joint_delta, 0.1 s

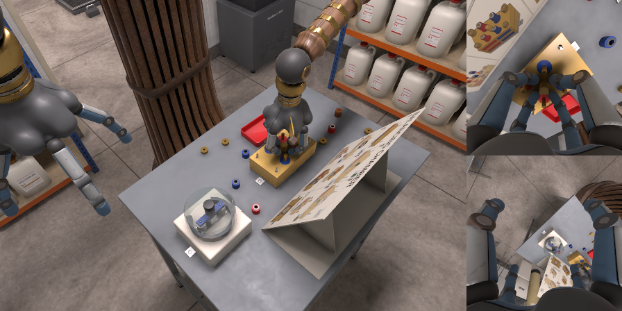R joints 107 106 -84 117 107 -88 -73, 412 -628 372, 0 0 -100, 10 99 0, 195, tips 0 -110 179, 109 0 179, 0 109 179, -109 0 179. L joints 8 88 -109 100 -96 72 -1, 553 -130 83, 0 1 -100, -8 -100 -1, 37, tips 0 28 178, 28 0 179, 0 -28 179, -27 0 179. Torso joints 404. Base. Camera 868 -687 816, -43 46 -78, 76 65 -5

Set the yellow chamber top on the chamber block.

Rt500500500i500500500m500500500 L503507515510507514504499t500500500i500500500m500501500r500500500 B500500500
